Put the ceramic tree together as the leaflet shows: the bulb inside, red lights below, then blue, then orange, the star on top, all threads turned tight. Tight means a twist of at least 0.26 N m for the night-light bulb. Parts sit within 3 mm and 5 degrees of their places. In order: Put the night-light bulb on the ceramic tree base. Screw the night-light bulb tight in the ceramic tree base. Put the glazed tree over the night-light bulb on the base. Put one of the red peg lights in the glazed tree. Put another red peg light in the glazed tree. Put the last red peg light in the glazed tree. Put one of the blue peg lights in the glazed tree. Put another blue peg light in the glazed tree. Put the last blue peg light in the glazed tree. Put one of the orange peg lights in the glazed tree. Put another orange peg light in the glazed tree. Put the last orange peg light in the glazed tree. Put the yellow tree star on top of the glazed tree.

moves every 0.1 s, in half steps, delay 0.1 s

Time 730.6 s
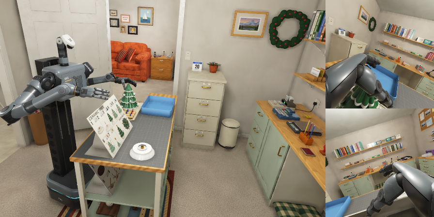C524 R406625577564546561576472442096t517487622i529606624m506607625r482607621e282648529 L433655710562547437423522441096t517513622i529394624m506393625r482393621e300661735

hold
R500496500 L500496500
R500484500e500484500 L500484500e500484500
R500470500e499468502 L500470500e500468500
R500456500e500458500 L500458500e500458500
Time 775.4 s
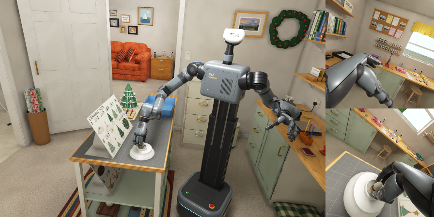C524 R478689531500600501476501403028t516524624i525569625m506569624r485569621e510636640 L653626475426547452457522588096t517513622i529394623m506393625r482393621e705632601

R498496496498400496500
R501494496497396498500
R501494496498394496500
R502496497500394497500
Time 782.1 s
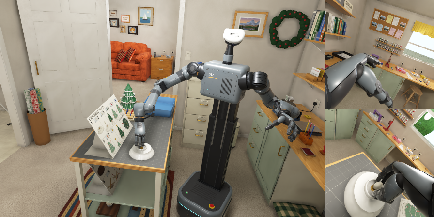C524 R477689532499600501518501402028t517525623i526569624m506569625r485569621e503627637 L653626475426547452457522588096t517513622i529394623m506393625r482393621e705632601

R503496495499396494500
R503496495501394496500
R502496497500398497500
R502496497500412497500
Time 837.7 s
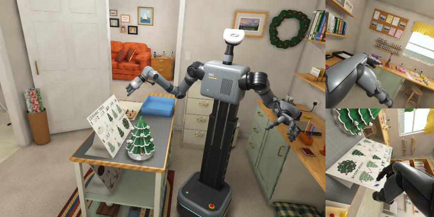C524 R444639624439576522465499406019t517522624i526571625m506544575r487540566e546648668 L653626475426547452457522588096t517513622i529394623m506393625r482393621e705633601

R488566617490500493500
R496584605490500490500e540504509
R501596594488500489500
R504602587487500491500
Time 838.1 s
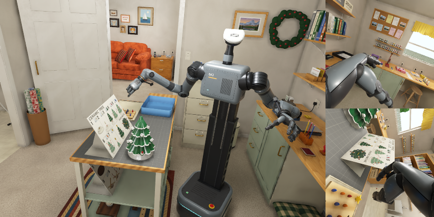C524 R441652649444581516465494407019t517522624i526571625m506544575r487540566e555648673 L653626475426547452457522588096t517513622i529394623m506393625r482393621e705633601

R505602582489500492500
R506602578489500492500
R505594565490500493500
R504582542495502494500
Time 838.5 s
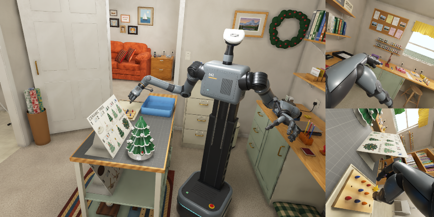C524 R442675666449586507465487407019t517522624i526571625m506544575r487540566e559648674 L653626475426547452457522588096t517513622i529394623m506393625r482393621e705633601

R501562516
R500534503500500500500
R501510498
hold
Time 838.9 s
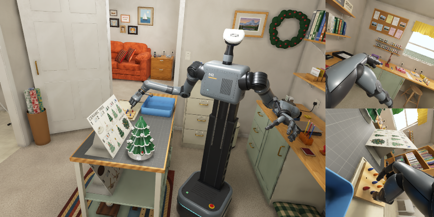C524 R442688672452587505464485408019t517522624i526571625m506544575r487540566e558648673 L653626475426547452457522588096t517513622i529394623m506393625r482393621e705633601

hold
R500516503t500503500i500497500
R502534504t500505500i499495500
R503540502t500505500i499495500
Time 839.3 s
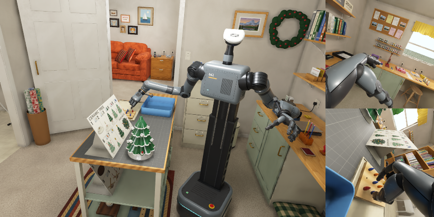C524 R443689672451587505464486408018t517522624i526570625m506544575r487540566e558648673 L653626475426547452457522588096t517513622i529394623m506393625r482393621e705633601

R502536501t500504500i499494500
R500526500t500504500i499494500
R500516500t500504500i499494500
R500508500t500504500i499494500
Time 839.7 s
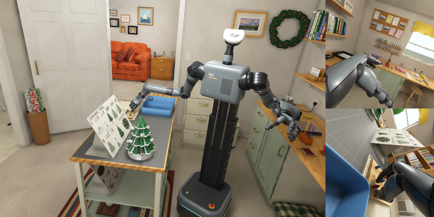C524 R443697672451587505464485408009t517528624i525563625m506544575r487540566e557649671 L653626475426547452457522588096t517513622i529394623m506393625r482393621e705633601

Rt500504500i499494500
Rt500504500i499494500
Rt500501500i500497499
R502500501t501504499i500494498m500500499r500500499
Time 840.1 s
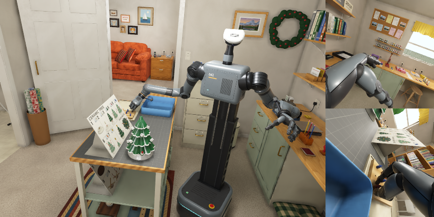C524 R443698672451587505464485408002t517532624i524557626m506544575r487540566e557649671 L653626475426547452457522588096t517513622i529394623m506393625r482393621e705633601

Rt501507498i499493497m500500497r500500497
hold
Rt501508498i499492497m500500497r500500497
Rm500500497r500500497
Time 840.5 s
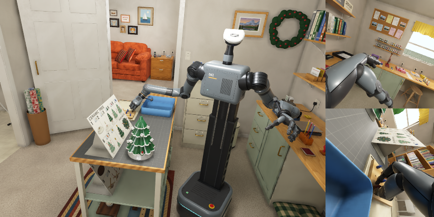C524 R443698672451587505464486408001t516533624i524556625m506544572r487540564e557649671 L653626475426547452457522588096t517513622i529394623m506393625r482393621e705633601

Rm500500497r500500497
hold
Rt502507498m500500497r500501498
R500488500
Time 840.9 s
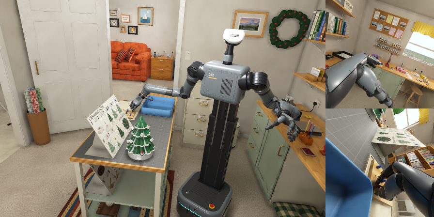C524 R443698672451587505464486408000t516533624i524556625m506544569r487540561e557649671 L653626475426547452457522588096t517513622i529394623m506393625r482393621e705633601

R500466500e503498502
R499444484500500497500m500501498r500501498e503498502
R500430456497498493500
R499428423496494492500
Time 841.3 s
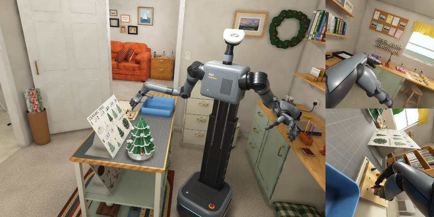C524 R443690670453588505464486408001t516533623i524556625m506544566r487542558e558649671 L653626475426547452457522588096t517513622i529394623m506393625r482393621e705633601

R497432397494492491500
R498440383494492488500
R497446377493494485500
R497452377492494487500
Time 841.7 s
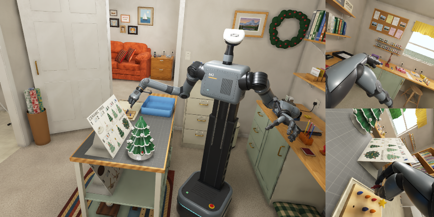C524 R443676647460591499467485407001t516533623i524556625m506545565r487542558e555649671 L653626475426547452457522588096t517513622i529394623m506393625r482393621e705633601

R497456377492492487500
R499462374492490487500e451508465
R499472371492492487500
R498478368492492487500
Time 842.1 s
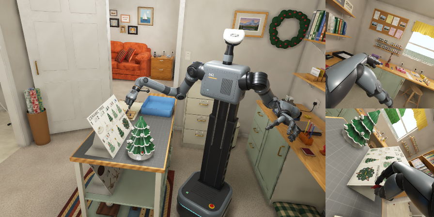C524 R443667620469595492471483406001t516533623i524556625m506545565r487542558e546650665 L653626475426547452457522588096t517513622i529394623m506393625r482393621e705633601

R499484371492492487500
R499492371492492487500
R498498368492492487500
R499506371492492487500e456500431
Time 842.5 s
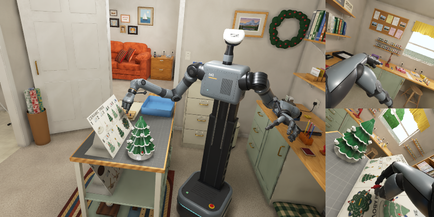C524 R443664592480597486475481405001t516533623i524556625m506545565r487542558e535651655 L653626475426547452457522588096t517513622i529394623m506393625r482393621e705633601

R500514370492492487500e460498425
R499522371492492487500t503507498e464496423
R499528371492492487500
R503534379494492488500
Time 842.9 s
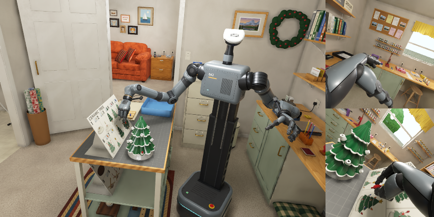C524 R443668564491598480479478405001t516533623i524556625m506545565r487542558e526650640 L653626475426547452457522588096t517513622i529394623m506393625r482393621e705633601

R506538389493494490500
R513542413493496493500
R520544448
R518536478498498499500
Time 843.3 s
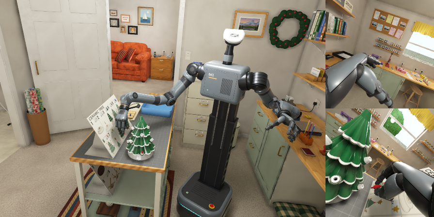C524 R445676542499597476481476405001t516533623i524556625m506545565r487542558e521648625 L653626475426547452457522588096t517513622i529394623m506393625r482393621e705633601

R509518494
hold
hold
hold
R503504500499502502500
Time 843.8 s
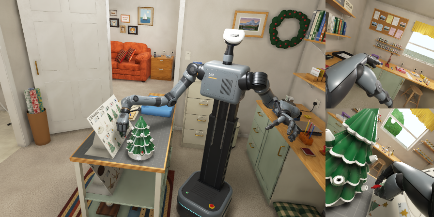C524 R447679541500597475482476405001t516533623i524556625m506545565r487542558e523649624 L653626475426547452457522588096t517513622i529394623m506393625r482393621e705633601

R504506501497502500500
R506508499494502498500
R506510499494504498500
R506512499494504498500
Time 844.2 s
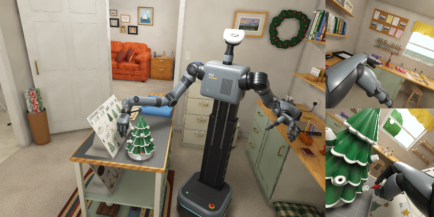C524 R448680540499596473481473406001t516533623i524556625m506545565r487542558e524650624 L653626475426547452457522588096t517513622i529394623m506393625r482393621e705633601

R504510498496502499500
R507510497
R507510497
R506510499
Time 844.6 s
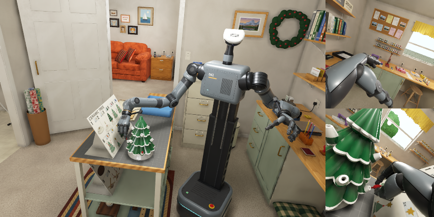C524 R449683540500595470479471407001t516533623i524556625m506545565r487542558e526651625 L653626475426547452457522588096t517513622i529394623m506393625r482393621e705633601

R506510499
R506510499
R506510499
R504510498
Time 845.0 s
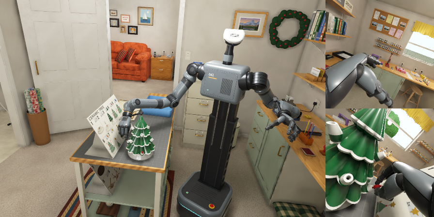C524 R450685540500595470479471407001t516533623i524556625m506545565r487542558e527652625 L653626475426547452457522588096t517513622i529394623m506393625r482393621e705633601

R504508498
hold
hold
R500500500
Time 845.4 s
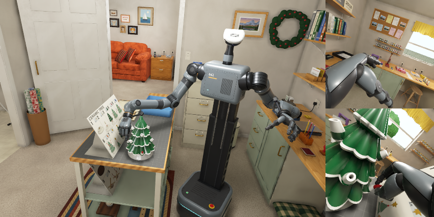C524 R451686539499595470479471407001t516533623i524556625m506545565r487542558e528652625 L653626475426547452457522588096t517513622i529394623m506393625r482393621e705633601

hold
hold
hold
hold
hold
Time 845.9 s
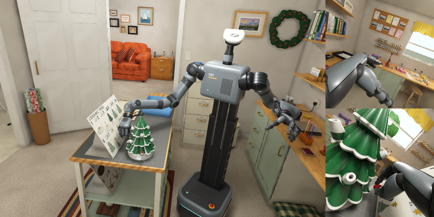C524 R451686539500595470479471407001t516533623i524556625m506545565r487542558e528652625 L653626475426547452457522588096t517513622i529394623m506393625r482393621e705633601

Rt502504499i499495498
R499498502t501501500i500499500
Rt500499500i500501500
Rt500499500i500501500
Rt500498500i500502500
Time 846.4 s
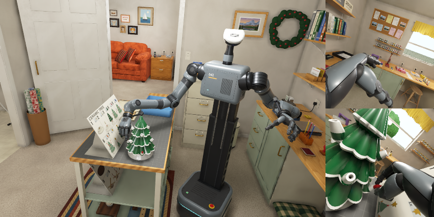C524 R450686539500595470479471407002t516532623i524557626m506545565r487542558e528652625 L653626475426547452457522588096t517513622i529394623m506393625r482393621e705633601

Rt500498500i500502500
Rt500494500i501509500m500499502r500499502
R497496500t500489500i501513499m500499505r500499505
R488474503t501492500m500500506r500499505
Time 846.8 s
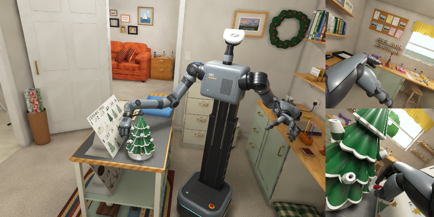C524 R450686539500595470479471407007t516529623i525561625m506544566r487542558e528652625 L653626475426547452457522588096t517513622i529394623m506393625r482393621e705633601

R477446511502502501500t501496500m500500506r500499505
R475418521504506505500m500500504r500499504
R479400529506510509500m500500503r500500503
R484386536509514511500r500500502
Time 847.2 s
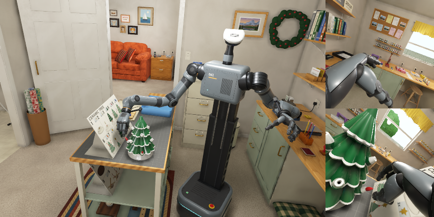C524 R447675542498596471477472407020t517521623i526571624m506544573r487540565e525650626 L653626475426547452457522588096t517513622i529394623m506393625r482393621e705633601

R489380539510516514500
R492380539510516514500e482486512
R491382540512516514500e475482507
R488384548512518514500
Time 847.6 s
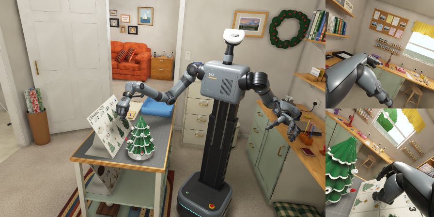C524 R444651550485597479469475408020t517521623i526572624m506544575r487540567e521648630 L653626475426547452457522588096t517513622i529394623m506393625r482393621e705633601

R486392561511518515500
R482414580511516515500
R478436600512516514500
R473464613511516513500
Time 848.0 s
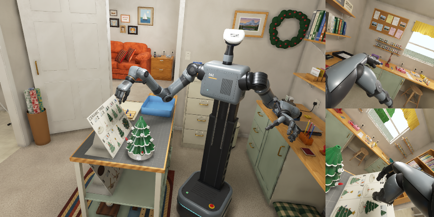C524 R440628564472595489460478411020t517521623i526572624m506544575r487540567e515643634 L653626475426547452457522588096t517513622i529394623m506393625r482393621e705633601

R471484619509514511500
R473498621509512511500
R471502622509512511500
R471502622509512511500e524504542
